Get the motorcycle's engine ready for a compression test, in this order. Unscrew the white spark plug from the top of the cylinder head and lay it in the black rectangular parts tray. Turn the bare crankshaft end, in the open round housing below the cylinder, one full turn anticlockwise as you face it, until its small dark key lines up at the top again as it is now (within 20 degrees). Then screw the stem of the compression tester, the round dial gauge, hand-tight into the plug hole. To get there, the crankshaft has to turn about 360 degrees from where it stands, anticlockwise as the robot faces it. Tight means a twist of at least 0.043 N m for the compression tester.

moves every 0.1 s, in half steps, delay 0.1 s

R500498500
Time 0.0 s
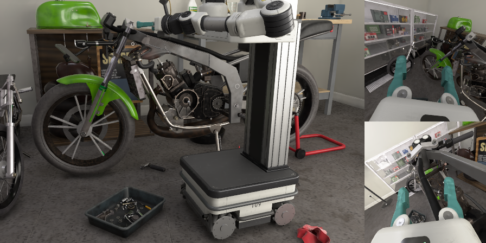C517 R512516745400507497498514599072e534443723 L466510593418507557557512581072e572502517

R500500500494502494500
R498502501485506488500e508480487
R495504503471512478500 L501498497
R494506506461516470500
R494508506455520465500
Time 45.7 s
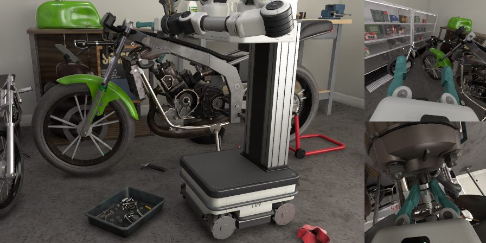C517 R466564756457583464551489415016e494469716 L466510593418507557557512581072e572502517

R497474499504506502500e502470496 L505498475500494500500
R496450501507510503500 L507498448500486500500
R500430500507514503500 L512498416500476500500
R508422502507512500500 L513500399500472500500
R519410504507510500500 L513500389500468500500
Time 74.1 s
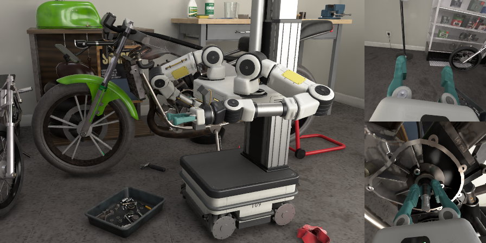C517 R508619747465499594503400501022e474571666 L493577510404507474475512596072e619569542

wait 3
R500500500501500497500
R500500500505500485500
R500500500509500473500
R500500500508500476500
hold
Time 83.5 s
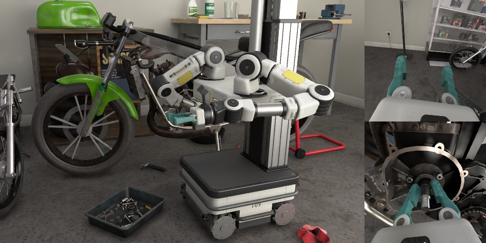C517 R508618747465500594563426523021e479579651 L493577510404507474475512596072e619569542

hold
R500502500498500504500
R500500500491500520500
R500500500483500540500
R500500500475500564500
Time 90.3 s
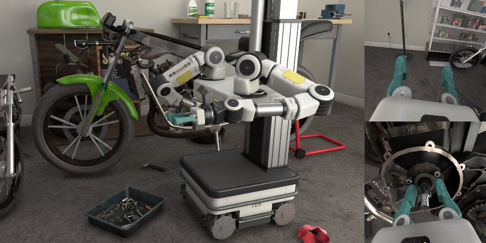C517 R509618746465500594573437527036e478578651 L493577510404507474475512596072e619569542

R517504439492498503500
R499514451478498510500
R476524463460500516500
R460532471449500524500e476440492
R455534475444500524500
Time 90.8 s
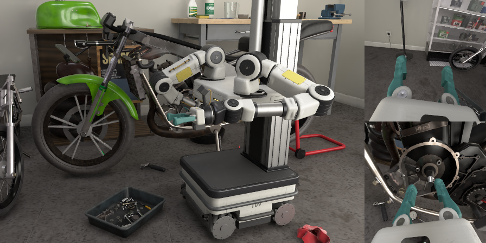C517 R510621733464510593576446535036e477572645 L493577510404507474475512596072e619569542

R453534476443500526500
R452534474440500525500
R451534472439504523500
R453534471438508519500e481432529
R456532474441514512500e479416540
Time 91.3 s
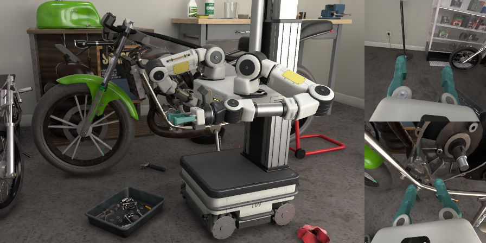C517 R498629727459544580585485551036e472558647 L493577510404507474475512596072e619569542

R461530473443520504500e485404550
R467528476445528493500e493394552
R473524477447534485500
R478520481454538477500
R481516482461540473500
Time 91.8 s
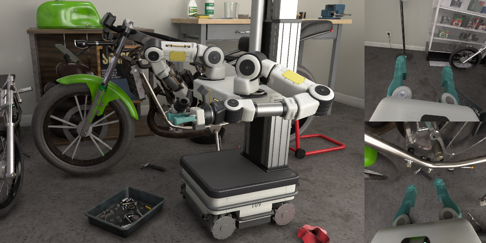C517 R489637721472576559594508534036e469536658 L493577510404507474475512596072e619569542

R480514480471544471500
R475512473484550472514
R469512468502554477500
R467510464521554484524
R467510464537548490500
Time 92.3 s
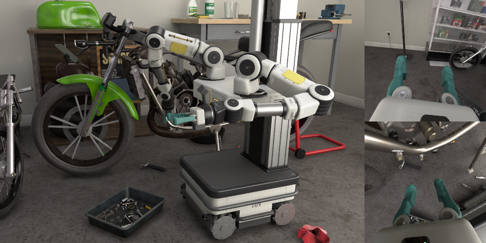C517 R484640716509588547600492495036e471525657 L493577510404507474475512596072e619569542

R465508465546542494522
R468506469548536497500
R471504471547532498504
R479504478537526498500
R485502484527518497500
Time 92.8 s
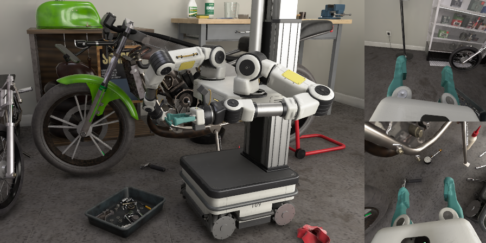C517 R476642708533567566591496459072e481551624 L493578510404507474475512596072e619569542

R493502493
hold
R501500502500500500500
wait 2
R500502500 L501500502
R500508500e502510499 L501506502e499508498
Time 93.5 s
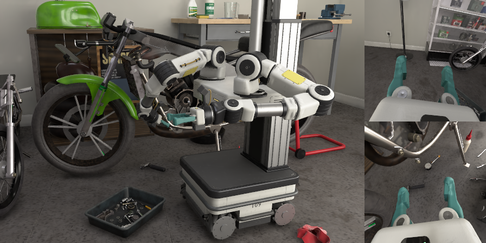C517 R474642706540559571587500451072e485558621 L493578510404507474475512596072e619569542

R501518502e502520499 L500516500e499518498
R501528502e502530499 L500526500e499528498
R500536500e500536500 L500534500e500536500
R500544500e500544500 L501544502e500544500
R500552500e501552502 L501552502e499552503
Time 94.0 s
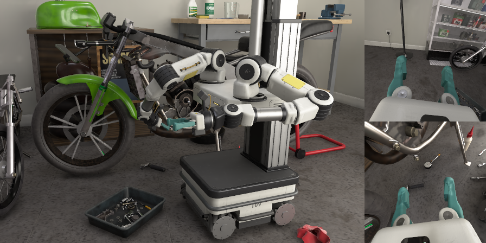C517 R474648706540559571587500451072e485564621 L493583510404507474475512596072e618574542

R500556500e499554503 L501554502e499554503
R500552500e499550503 L501550502e499552503
R501548502e500548500 L501548502e500548500
R501548502e500550500 L501548502e500550500
R501548502e500550500 L500548500e499550498
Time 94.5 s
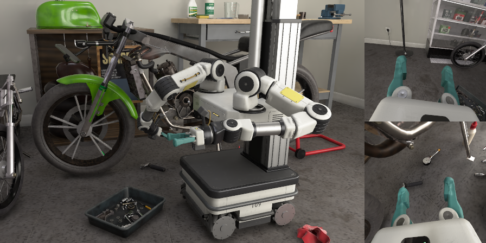C517 R474660706540559571587500451072e485576622 L493596510404507474475512596072e618586542

R500550500e500550500 L498546501e499550498
R500550500e500550500 L498548501e500550500
R500546500e500546500 L501544502e500546500
R501546502e500546500 L501546502e501546502
R500544500e500544500 L501542502e500544500
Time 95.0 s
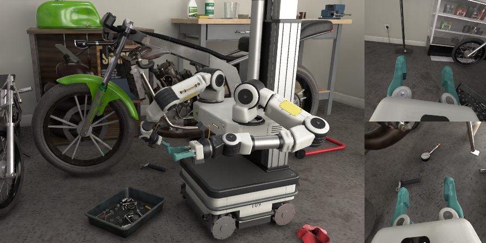C517 R474672706540559571587500451072e485588622 L493608510404507474475512596072e618598542

R500544500e500544500 L501542502e500544500
R500542500e500542500 L500540500e502544499
R501544502e500544500 L500544500e500546500
R500544500e500546500 L500544500e500546500
R500546500e500546500 L501544502e500546500
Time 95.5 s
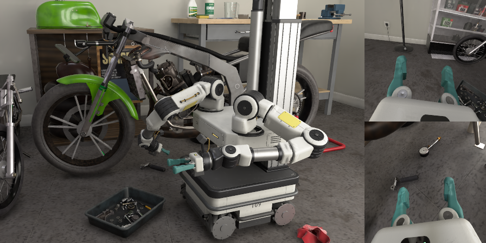C517 R474683706540559571587500451072e485599622 L493618510404507474475512596072e618609542

R500544500e500546500 L501542502e500544500
R501542502e500544500 L501542502e500542500
R500540500e500542500 L500540500e500542500
R500540500e500542500 L500540500e500542500
R500544500e500542500 L500540500e500542500
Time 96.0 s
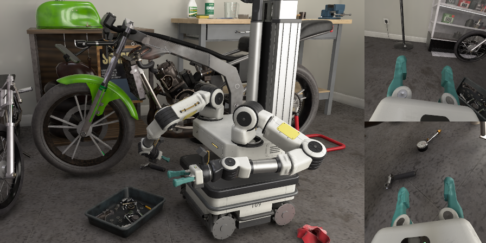C517 R474694706540559571587500451072e485610622 L493629510404507474475512596072e618620542

R500540500e500542500 L501538502e502540499
R500542500e500544500 L501542502e502544499
R500544500e499544498 L500544500e502546499
R500542500e499544498 L500540500e501544497
R500534500e501538497 L500532500e501536494
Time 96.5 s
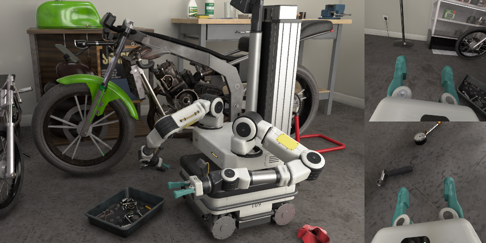C517 R474704706540559571587500451072e485620622 L493640510404507474475512596072e618630542

R500524500e501528497 L501522502e501526497
R500514500 L500512500e499516498
L500504500e501508502
Le500502500
hold
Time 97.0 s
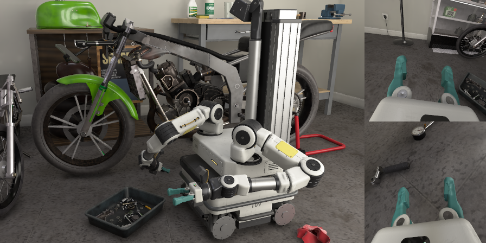C517 R474710706540559571587500451072e485626621 L493645510404507474475512596072e618636542

hold
hold
R511502521
R524504544
R537506567
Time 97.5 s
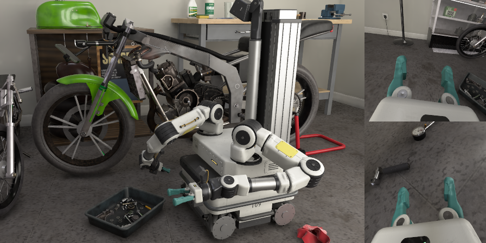C517 R475710708540559571587500451072e485626622 L493645510404507474475512596072e618636541

R543506577501500502500
R545508583
R546508585
R546508585
R546506585
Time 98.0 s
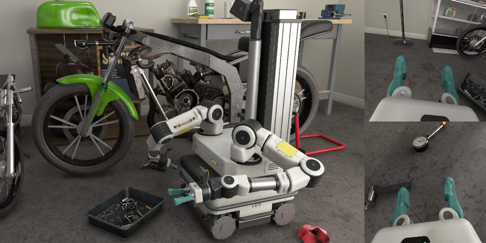C517 R485712727540558571587500451072e479629632 L493645510404507474475512596072e618636541

R546506585
R546506585
R546506585
R546506585
R544506581
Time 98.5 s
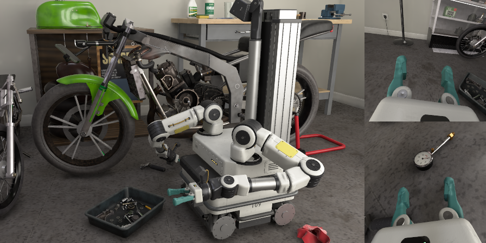C517 R497714747540558571587500451072e473633649 L493645510404507474475512596072e618636541

R543506577
R534504564
R523504547
R513502527
hold
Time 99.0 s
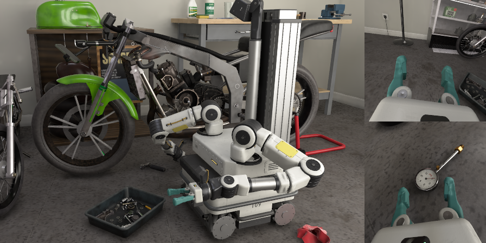C517 R506715763540558571587500451072e472636666 L493645510404507474475512596072e618636542

R501498502
hold
hold
R501516504495500503500
R503534508490500507500
R506540513490500507500
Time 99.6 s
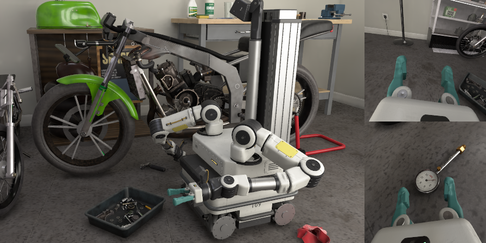C517 R506717764539560570587500451072e473636668 L493645510404507474475512596072e618636541

R509532513493500504500
R509526518
R509522518498500501500
R509518518
R511514517
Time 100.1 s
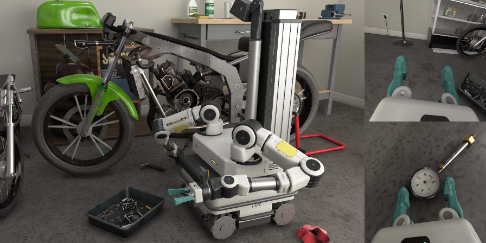C517 R508725768538564567587500451072e475639676 L493645510404507474475512596072e618636542

R507510510
hold
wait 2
R500498500500500500460
R500498500500500500460
R500498500500500500460
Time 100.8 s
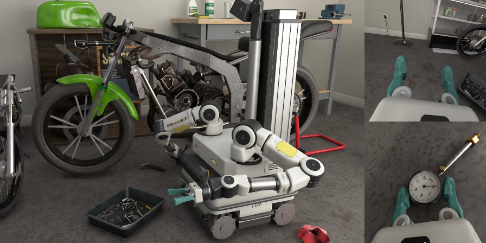C517 R509726769538564567587500451072e476640679 L493645510404507474475512596072e618636542

hold
R498500501500500500460
R498500501500500500490
R500500500500500500490
R500500500500500500490
R497492495
R491480487
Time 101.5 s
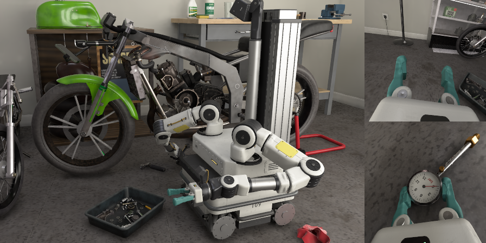C517 R509726770538564567587500451063e476641679 L493645510404507474475512596072e618636542

R486470475
R481472464
R473478451
R462484431
R456488414e493488409
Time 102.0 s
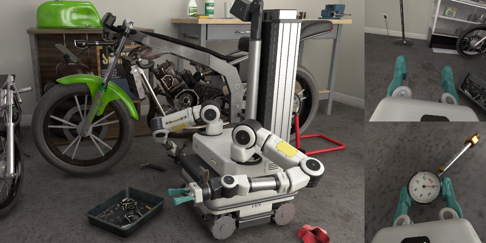C517 R505721763537564567587501451063e473635672 L493645510404507474475512596072e618636542

R456488404e501490399
R464492401e508490402
R477494403e514488407
R490496404e520490410
R502496408e525490414
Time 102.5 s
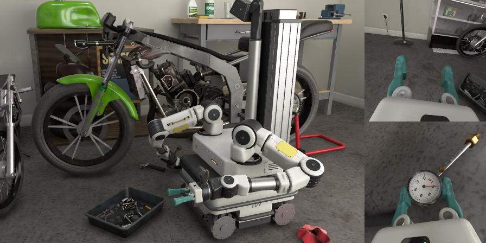C517 R496719740537564567587501451063e473632649 L493645510404507474475512596072e618636541

R509498408
R515498409
R516502418
R513508436
R510516457
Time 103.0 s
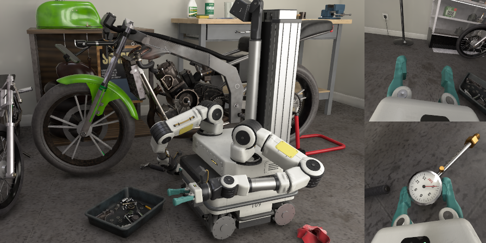C517 R497719719537564567587501451063e479629630 L493645510404507474475512596072e618636541

R506522477
R502528492
R501530497
R500522500
R500510500
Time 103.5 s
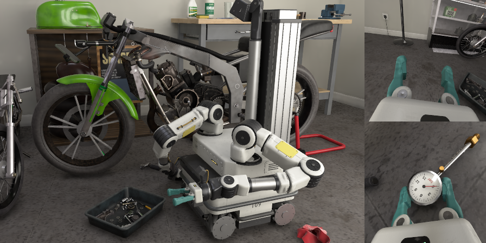C517 R499725713538564567587500451063e483633626 L493645510404507474475512596072e618636541

R500502500
hold
hold
R500498500500500500510
hold
hold
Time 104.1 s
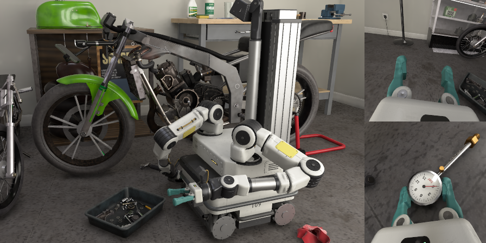C517 R499726713538564567587501451063e483634627 L493645510404507474475512596072e618636541

hold
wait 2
R500496500
R500476500
R500454500
R500436500499498498500
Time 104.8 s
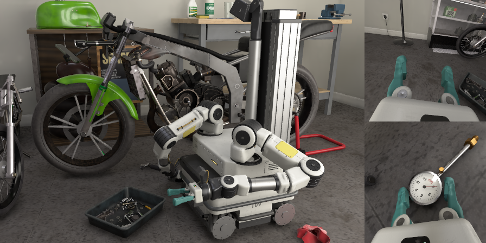C517 R499725713538564567587501451072e483633626 L493645510404507474475512596072e618636541

R498434501498494497500
R492448503495480489500
R489468505491466479500
R487484506489456472500
R484494505486450471500
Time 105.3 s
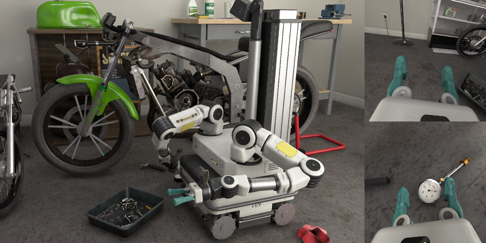C517 R498712713534564569592493462072e481621624 L493645510404507474475512596072e618636541

R484498505483446470500
R483500504482444473500
R485500503480446477500
R488502500475444480500
R491502501470446484500e470464541
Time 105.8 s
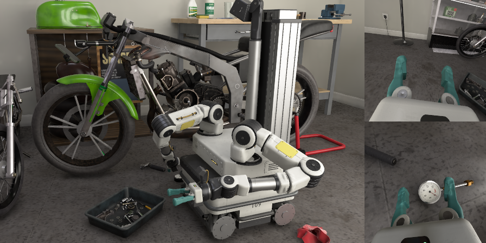C517 R493711714516569570594467512072e480617626 L493645510404507474475512596072e618636541

R493502500466446489500e462462558
R494502499466448491500
R496504498464448492500
R496504498462450494500e468472583
R495502496460450493500
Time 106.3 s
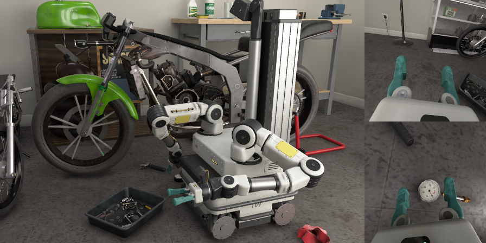C517 R492712714495586551574469560072e472609642 L493645510404507474475512596072e618636542

R498500497461450492500
R498500497463448491500
R498500497465450487500
R497498495468450480500
R497492495471452471500
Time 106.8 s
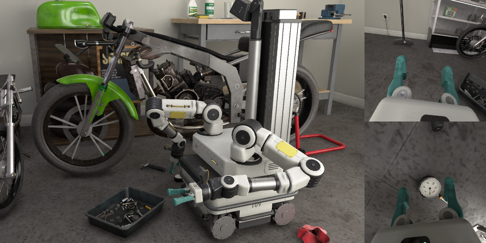C517 R491712713488597521543486589072e469605656 L493645510404507474475512596072e618636542

R496490498479452464500
R496488498485454462500
R496488498489460464500
R497490499492470469500
R498492501495478477500
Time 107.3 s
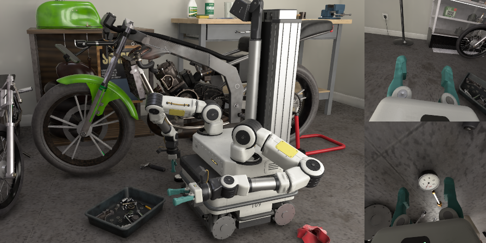C517 R490710711510599502503497600072e469602659 L493645510404507474475512596072e618636542

R500496500497488488500
hold
hold
hold
R510514501502500492500
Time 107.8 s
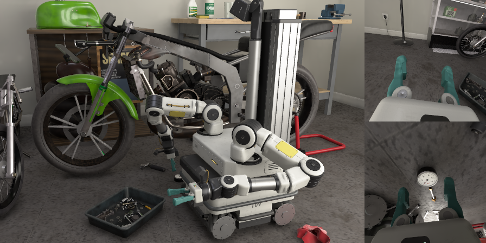C517 R490709711521598501493500600072e469603657 L493645510404507474475512596072e618636542

R520530501502498482500
R528542503502498477500
R528544503503500479500
R525542502502500484500
R520536501501500490500
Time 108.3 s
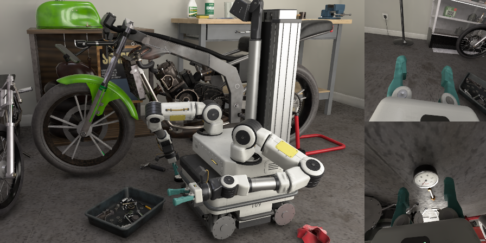C517 R495717712533594502493500600072e469613656 L493645510404507474475512596072e618636542

R516530502
R513530501
R513530501
R513528501
hold
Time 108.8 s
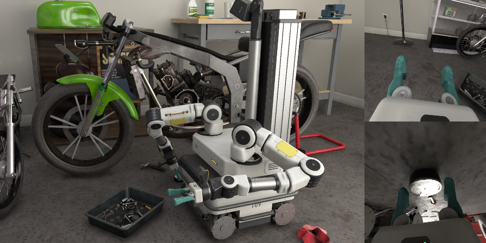C517 R499725712538593502493500600072e469620658 L493645510404507474475512596072e618636542

R502506499
hold
hold
R500498500500500500460
R500498500500500500460
R500498500500500500460
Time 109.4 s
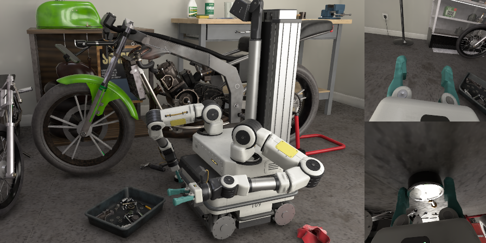C517 R500727712537593503493500600072e469622658 L493645510404507474475512596072e618636542

hold
R500500500500500500490
R500500500500500500490
R500500500500500500490
hold
R500488500
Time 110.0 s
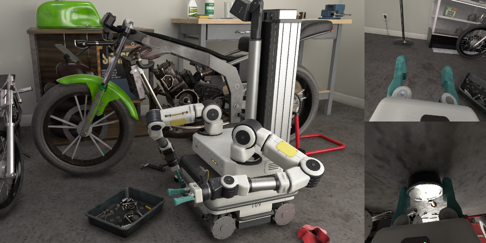C517 R500727712537593503493500600065e469622658 L493645510404507474475512596072e618636542

R500470500
R498452501
R497442499500500500500
R492442495499500503500
R480446487498498508500
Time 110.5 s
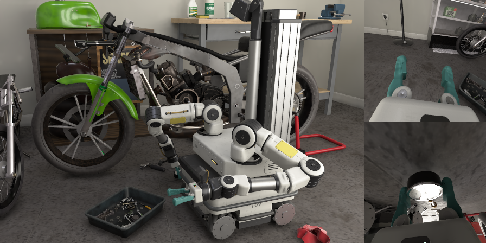C517 R500720712537593503493500600065e469616656 L493645510404507474475512596072e618636542

R459454477497496514500
R433462463496496524500
R415468450495494532500
R403468444495494537500
R402466442499494539500
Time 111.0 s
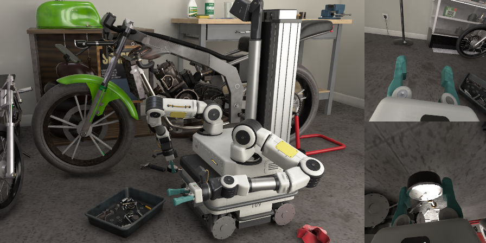C517 R488709705522597502489500599065e470602651 L493645510404507474475512596072e618636542

R402462442503494541500
R402456442506494542500
R403454444506496542500
R405452443505498540500
R406450444502502537500
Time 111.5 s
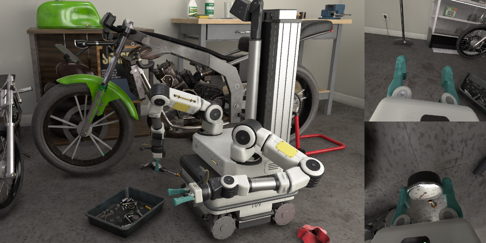C517 R464700692489599505486493599065e477586643 L493645510404507474475512596072e618636542

R411448444499504532500
R417450447495506529500
R430456455495504525500
R448468467495504518500
R467478479498502511500
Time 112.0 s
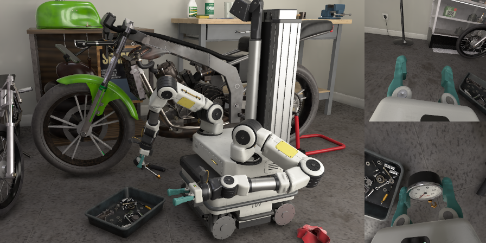C517 R443689679464593506491490599065e485577636 L493645510404507474475512596072e618636542

hold
hold
hold
hold
R500494500 L501494502
R500488500e502490499 L501488502e501492502
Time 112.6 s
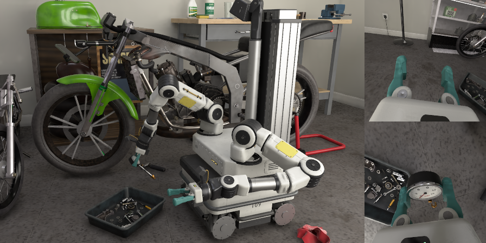C517 R439686676459591505492491599065e486576635 L493645510404507474475512596072e618636542

R500480500e500484500 L500480500e501484502
R501474502e499476498 L500474500e500476500
R501468502e500470500 L500468500e500468500
R501460502e500462500 L503462501e501462502
R500452500e501454502 L501454502e500456500
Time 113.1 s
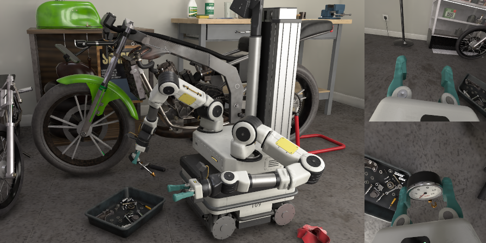C517 R439682676459591505492491599065e486571635 L493640510404507474475512596072e618632541

R500446500e504448502 L501448502e502450499
R500440500e508442505 L500440500e499446496
R500446500e504448502 L500446500e501450497
R500450500e501452502 L500450500e500452500
R500452500e500452500 L500452500e500454500
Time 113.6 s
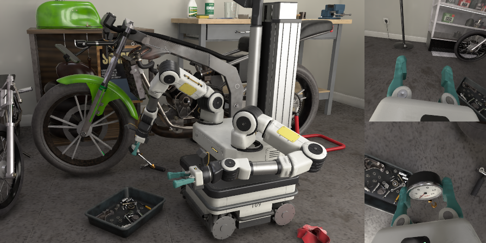C517 R439669676459591505492491599065e487559636 L493628510404507474475512596072e619620541

R500450500e501452502 L501450502e500454500
R501454502e500456500 L501454502e501456502
R501454502e500456500 L501454502e501456502
R500452500e500452500 L500452500e500454500
R502448499e501450502 L500450500e500452500
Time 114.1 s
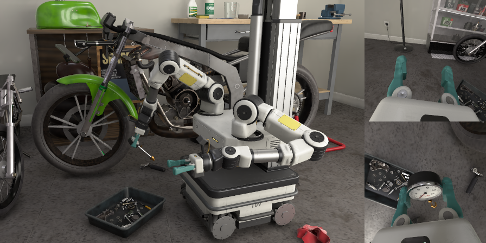C517 R439657677459591505492491599065e487546636 L493616510404507474475512596072e619606541

R502452499e500452500 L502452499e500454500
R501454502e500454500 L501454502e501456502
R500456500e500458500 L501456502e501458502
R500454500e500456500 L501454502e500456500
R500450500e503452501 L500450500e500452500
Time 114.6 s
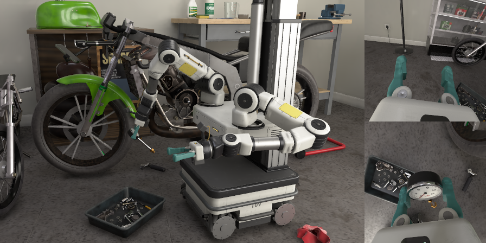C517 R439647676459591505492491599065e487537636 L493606510404507474475512596072e619597541

R501450502e501452502 L500450500e500452500
R501450502e500452500 L500452500e500454500
R501450502e500450500 L503450501e500452500
R500450500e500452500 L503452501e501454502
R500452500e500454500 L501452502e500454500
